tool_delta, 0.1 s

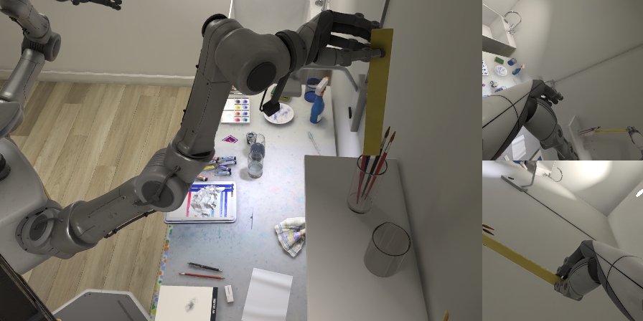R 220 452 638, 99 8 -10, 10 3 99, 0, tips 17 39 134, 25 54 135, 7 54 134, -12 52 131. L -382 617 1101, 68 -2 -73, -69 -34 -64, 104, tips 9 10 133, 25 -112 135, 7 -113 135, -11 -113 131. Camera 894, -1 76 65, 100 1 0

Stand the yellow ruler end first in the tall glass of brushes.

R501499501t499513495i497492497m500498499r500498499 L500500500500500500500
